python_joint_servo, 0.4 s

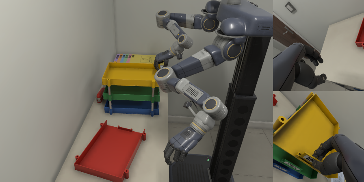R joints 17 86 -108 127 40 -104 108, 367 -76 255, 9 -20 -98, 100 0 9, 0, tips 15 38 124, 24 52 126, 7 53 125, -10 42 56, -22 42 51. L joints 19 61 92 101 -14 -88 -84, 304 599 221, 14 10 -99, -81 -57 -17, 28, tips 15 -25 125, 24 -68 126, 7 -69 125, -10 -41 66, -22 -39 60. Torso joints 753. Base. Camera 383 1202 868, 9 -85 -52, -99 -10 0
right.servo_j([0.305, 1.495, -1.886, 2.215, 0.696, -1.809, 1.876])
right.gripper.move(0.000)
right.move_thumb(0.015, 0.038, 0.124)
right.move_index(0.024, 0.052, 0.126)
right.move_middle(0.007, 0.053, 0.125)
right.move_ring(-0.010, 0.042, 0.056)
right.move_little(-0.022, 0.042, 0.051)
left.servo_j([0.324, 1.065, 1.612, 1.769, -0.250, -1.543, -1.463])
left.gripper.move(0.028)
left.move_thumb(0.015, -0.025, 0.125)
left.move_index(0.024, -0.068, 0.126)
left.move_middle(0.007, -0.069, 0.125)
left.move_ring(-0.010, -0.041, 0.066)
left.move_little(-0.022, -0.039, 0.060)
torso.move(0.753)
base.move(0.000, 0.000, 0.000)

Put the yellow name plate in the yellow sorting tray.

right.servo_j([0.295, 1.494, -1.882, 2.200, 0.694, -1.806, 1.868])
right.move_thumb(0.017, 0.049, 0.120)
right.move_index(0.022, 0.046, 0.124)
right.move_middle(0.006, 0.047, 0.123)
right.move_little(-0.021, 0.042, 0.051)
left.gripper.move(0.027)
left.move_thumb(0.015, -0.026, 0.124)
left.move_little(-0.021, -0.039, 0.060)
